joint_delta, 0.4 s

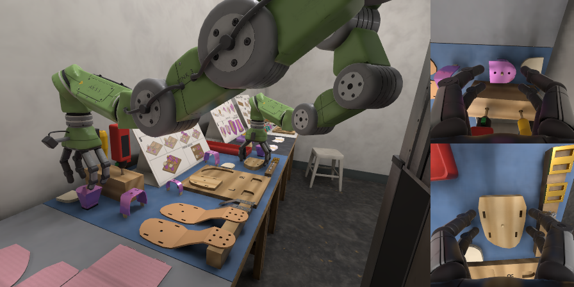R joints 45 -32 76 56 137 124 -84, 339 -452 24, 0 0 -100, -100 7 0, 91, tips 18 -53 147, 18 54 147, -18 53 147, -18 -54 147. L joints -8 51 -4 55 45 -128 -126, 663 121 83, 0 0 -100, 100 1 0, 62, tips 18 39 147, 18 -39 146, -18 -39 146, -18 39 146. Torso joints 713. Base. Camera 120 483 347, 39 -88 -26, -91 -42 4

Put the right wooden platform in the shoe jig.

R498499496503501493501499t500501500i500499500m500499500r500502500 L500500500500500500500501i500501501m500501501r500499501 B500500500
